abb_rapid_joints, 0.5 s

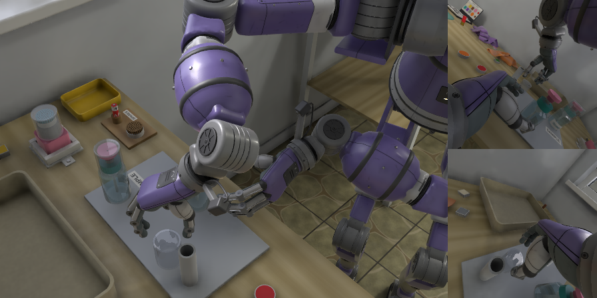R joints 135 56 -110 96 60 -92 112, 569 -375 96, 0 0 -100, 34 -94 0, 58, tips 15 10 125, 24 83 125, 6 84 126, -10 40 66. L joints 68 -13 -85 92 -33 -68 146, 413 -335 80, 32 -90 -31, -94 -34 0, 69, tips 15 -5 124, 21 -88 126, 4 -89 125, -13 -89 121. Torso joints 311. Base. Camera 959 -62 769, -63 -32 -70, -45 89 0
T_ROB_R: MoveAbsJ [135.2,56.0,-110.2,96.4,60.4,-92.1,111.8], vmax, fine, tool0;
T_ROB_R: g_MoveTo 58.3;
T_ROB_R: Set_thumb [15.3,10.1,124.5];
T_ROB_R: Set_index [23.6,83.3,125.3];
T_ROB_R: Set_middle [6.4,83.5,125.5];
T_ROB_R: Set_ring [-10.0,40.2,65.7];
T_ROB_L: MoveAbsJ [68.4,-13.3,-84.7,91.9,-32.6,-68.5,145.5], vmax, fine, tool0;
T_ROB_L: g_MoveTo 68.5;
T_ROB_L: Set_thumb [14.9,-5.1,124.4];
T_ROB_L: Set_index [20.7,-88.4,125.6];
T_ROB_L: Set_middle [3.6,-88.7,125.1];
T_ROB_L: Set_ring [-13.1,-88.9,121.5];
Set_torso [310.9];
Set_base [0.0,0.0,0.0];

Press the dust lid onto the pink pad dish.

T_ROB_R: MoveAbsJ [133.8,55.9,-110.3,96.3,59.4,-91.0,112.8], vmax, fine, tool0;
T_ROB_R: Set_thumb [15.2,9.7,124.5];
T_ROB_R: Set_index [23.6,83.5,125.3];
T_ROB_R: Set_middle [6.4,83.1,125.8];
T_ROB_R: Set_ring [-10.0,40.2,66.6];
T_ROB_L: MoveAbsJ [68.4,-13.3,-84.7,91.9,-32.6,-68.4,145.6], vmax, fine, tool0;
T_ROB_L: g_MoveTo 68.6;
T_ROB_L: Set_thumb [14.7,-5.7,124.5];
T_ROB_L: Set_index [20.6,-89.3,125.5];
T_ROB_L: Set_middle [3.6,-88.8,125.1];
T_ROB_L: Set_ring [-13.0,-89.1,121.5];
